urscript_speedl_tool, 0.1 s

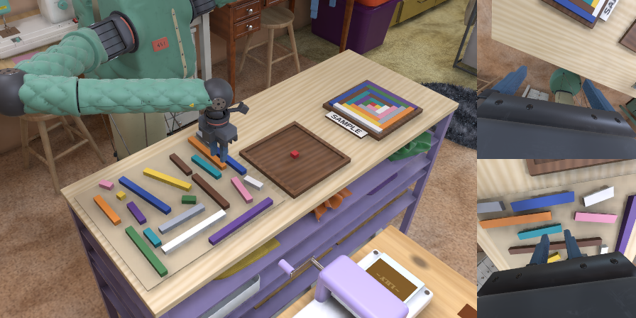R -57 894 1002, 0 100 0, 71 0 -70, 30. L 294 692 1532, 0 100 0, -64 0 -77, 110. Camera 983, 0 67 74, 100 0 0

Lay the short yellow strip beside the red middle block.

speedl(in_tool([-0.249, -0.132, -0.004, -0.02, -0.01, -0.12]), a=5) # right
rq_move(186) # right
speedl(in_tool([-0.001, 0.004, -0.002, 0.00, 0.00, 0.00]), a=5) # left
rq_move(0) # left
